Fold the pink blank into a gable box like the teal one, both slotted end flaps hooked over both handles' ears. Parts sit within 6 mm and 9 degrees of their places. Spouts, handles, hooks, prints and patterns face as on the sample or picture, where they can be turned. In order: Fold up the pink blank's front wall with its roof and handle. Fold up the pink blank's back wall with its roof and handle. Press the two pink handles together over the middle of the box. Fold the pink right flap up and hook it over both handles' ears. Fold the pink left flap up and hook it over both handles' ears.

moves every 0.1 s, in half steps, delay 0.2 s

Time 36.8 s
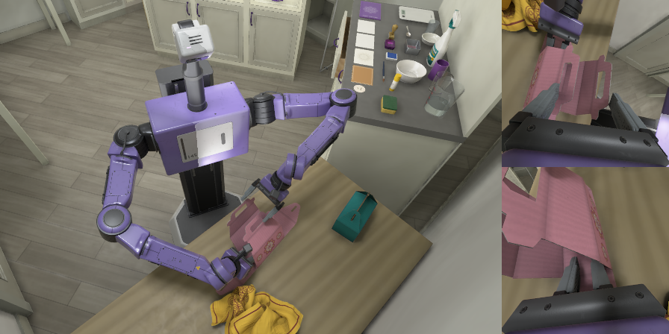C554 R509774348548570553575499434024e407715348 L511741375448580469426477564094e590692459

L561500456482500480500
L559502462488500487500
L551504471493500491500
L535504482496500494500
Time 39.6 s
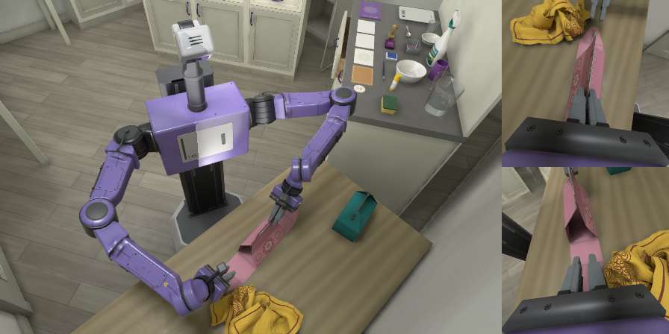C554 R488754324548570554575500434015e399705348 L526748367463582456424500566007e591694462

L500506500500500500503
hold
hold
hold
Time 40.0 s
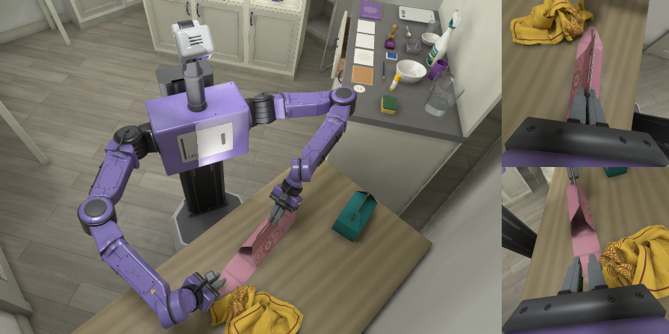C554 R484749319547570554575500434015e399703348 L526748367463582456424501566007e591694462

hold
hold
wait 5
R521520524500498500497
R540540549500496500500
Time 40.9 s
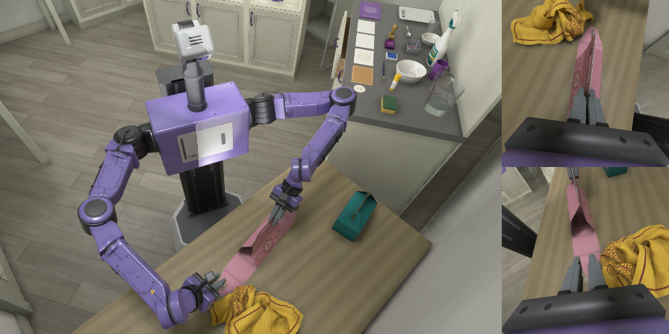C554 R484749319547570554575500434015e399703348 L526748367463582456424501565007e591694462

R563562573499494502497
R573570586
R575574591497496501497e522524498
R574570589e524526499
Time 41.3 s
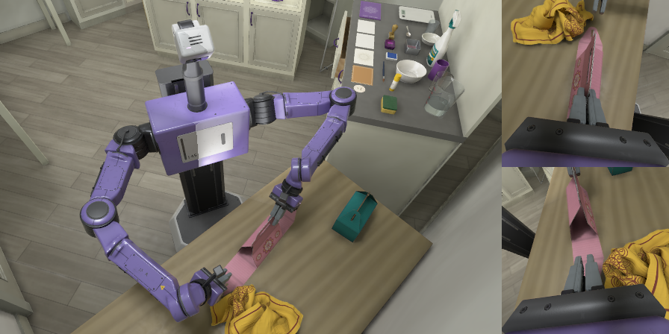C554 R491757328545570555577501436009e401706348 L526748367463582456424501565007e591694462

R567566584
R562560575
R551552564 L498504499502502501497
R543546552
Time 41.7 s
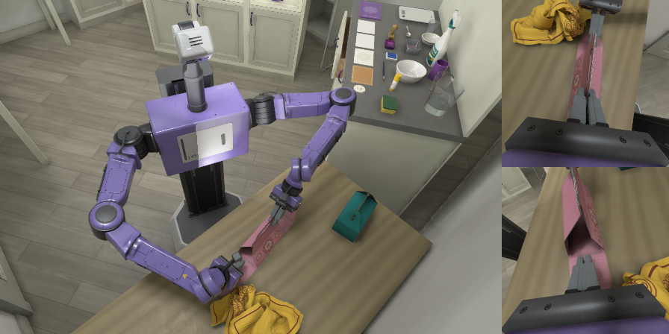C554 R502768341545571555578500437002e405710348 L526748367463582456424501565007e591695462

R532538539 L498500499502500501500
R520528525 L498498499500498500503
R510516513
L497500501501498498497
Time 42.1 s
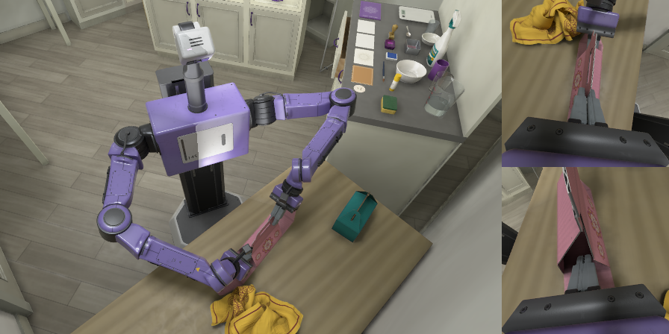C554 R508774348545571555577500437002e408714348 L526748367462582456424500566008e591695462

R498500499 L500500500500500500500
R499500497
hold
hold
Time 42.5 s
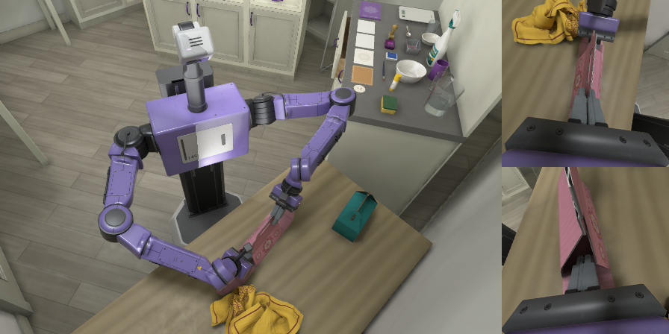C554 R508774348545571555577500437002e408714348 L526748367463582456424501565006e591695462

L498500499500502500510
L498500499500502500503
hold
L500500500500500500497
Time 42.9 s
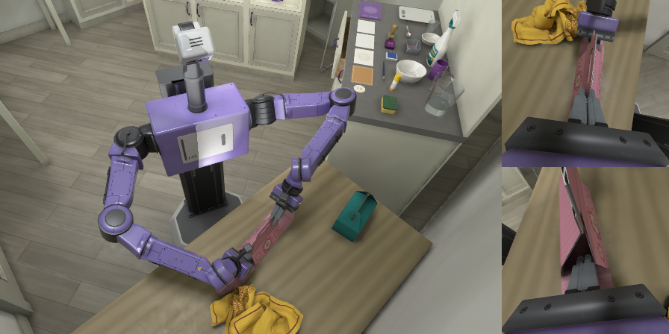C554 R508774348545571555577500437002e408714348 L526748367463582456424501565008e591695462

R500502500 L500498500
R497506501 L497490501502496501500
R497508501 L497488501
hold
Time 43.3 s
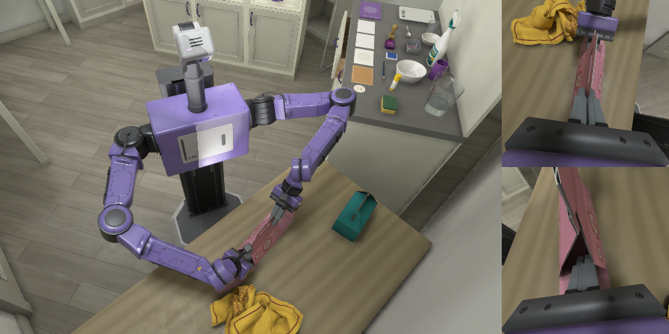C554 R508774348545571555577500437002e408714348 L526748367463582456424500565006e591695462

R500500500 L500502500500500500500
hold
hold
L502502501
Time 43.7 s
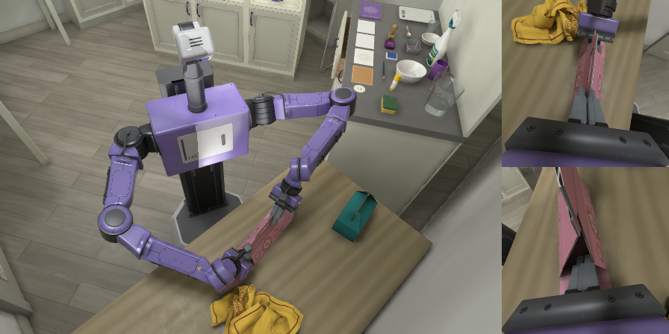C554 R508774348545570555577500437002e408714348 L526747367463582456424500564006e591695462

hold
R500500500500500500540 L500500500500500500512
R497506501500500500540 L497494503500498500500
R497510501500500500540 L494488504
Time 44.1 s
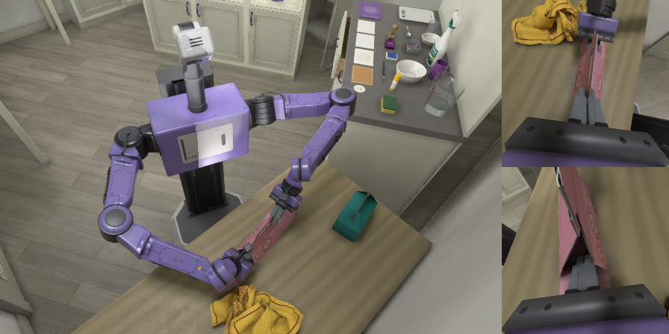C554 R508774348545571555577500437011e408714348 L526747367463582456424500565018e591695462

R497510501500500500512 L491484507501496498500
L491484507
L491488507
L491492505
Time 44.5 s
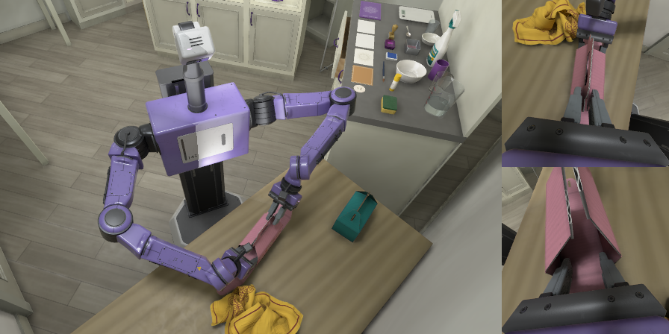C554 R508774349545570555578500437051e408714348 L525745368464582455423500563018e591694462

L494496504
hold
hold
hold
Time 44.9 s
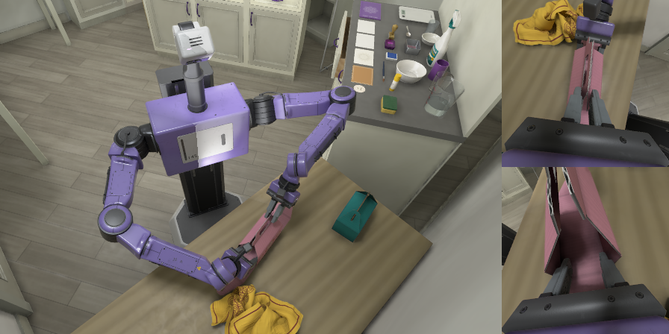C554 R508774349545570555578499437052e408714348 L524744369465582455422501563018e590694463

hold
L498500499501496503491
L497502501501494503500
L499504502499492502497
L498508504
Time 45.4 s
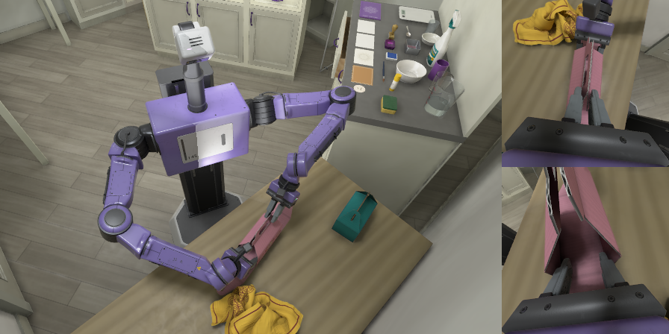C554 R508774349545570555578499437051e408714348 L524744369464582455422500562009e590694463

L496510505500496500505
L495514507
L493516506
L491518505
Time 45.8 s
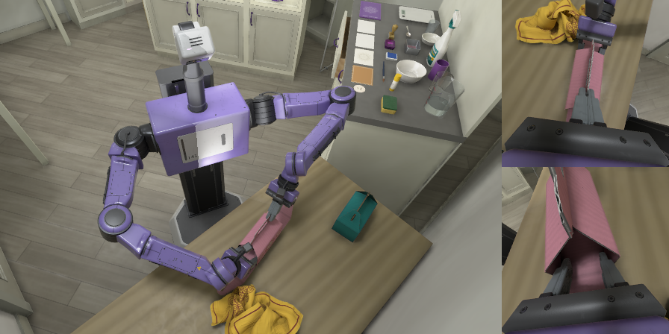C554 R508774349545570555578500437051e408714348 L524745369466582453420500560003e591694463

R494506493 L491516505
R487498488 L493516506
R475484477 L494510504
R463468463
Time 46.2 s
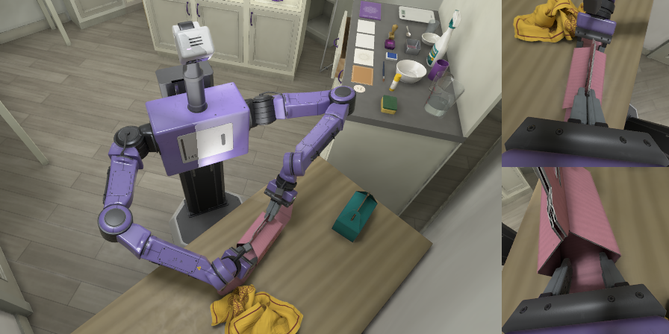C554 R508774349545570555578500437052e407714348 L523747370466582453420500559007e591694463

R452448448
R444436432500498500500
R437428418501496498500
R431424409503494499500
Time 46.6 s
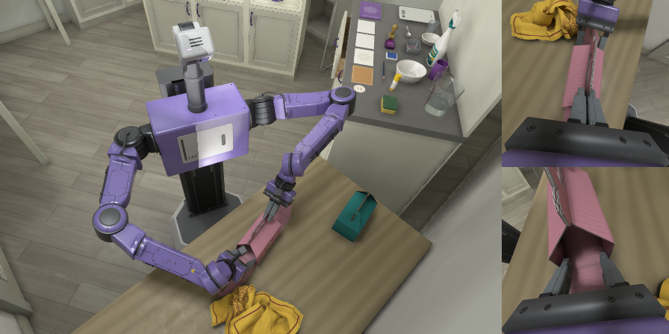C554 R502769343545571555577500437052e403711348 L522747371466582454420500559007e591695463

R428424406503494499500
R430424407503494499500
R438434418
R453446435
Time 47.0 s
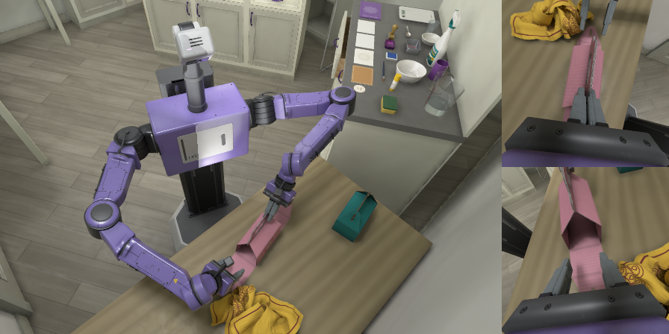C554 R492758329544570556579500439052e401706348 L522747371466582454420500560007e591695463

R469466459500496500500
hold
R495494491
hold
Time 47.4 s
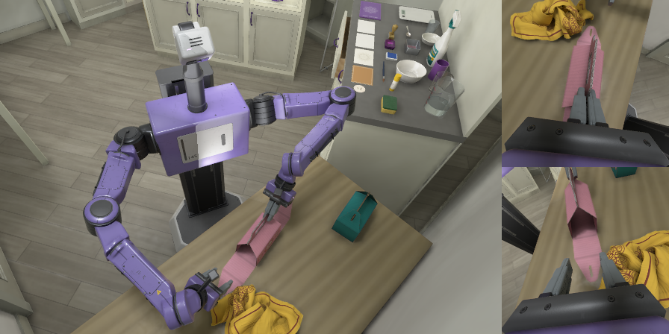C554 R484750320543569558580500440052e403703348 L522747371466582454420500559007e591695463

hold
hold
R500500500500500500494 L500508500500498500497
L500510500
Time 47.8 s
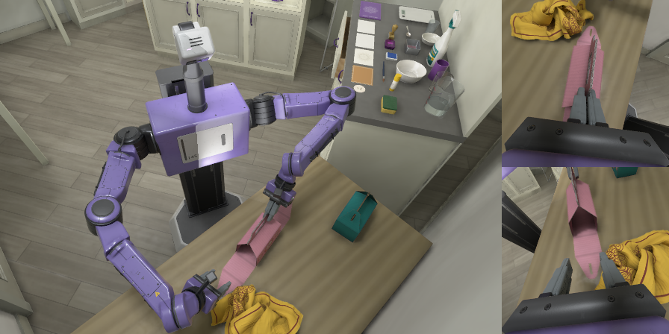C554 R484749319543569558581500441052e403703348 L522747371466582454420500560007e591695463

R500500500500500500494
L500508500502498501500
R501500498500500500494 L500508500502498501497
hold
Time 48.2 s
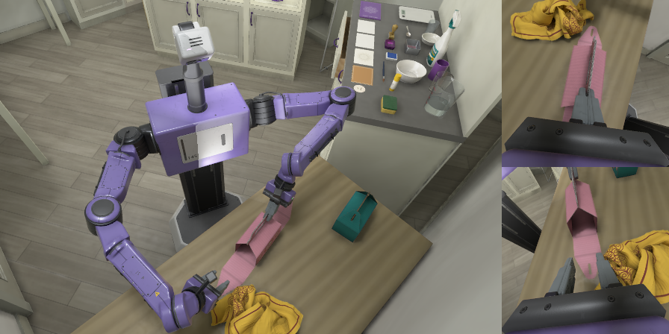C554 R484749319543569558581500441040e403703348 L522748371466582453419500559003e591695463

R501500498500500500494
L501506498500500500504
R500502500500500500494
hold
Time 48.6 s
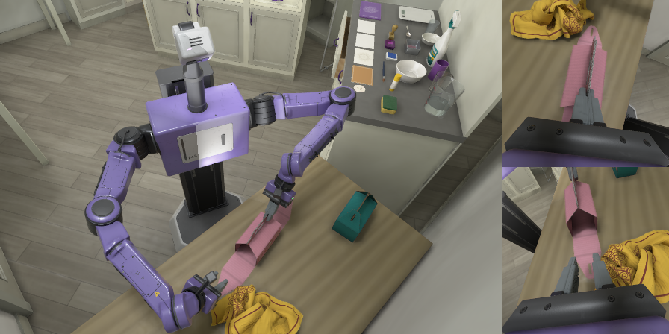C554 R484749319543569558581500441028e403703348 L522748371466582454419500559002e591695463

R500502500502502501494
R500500500
L500504500
R500500500500500500500
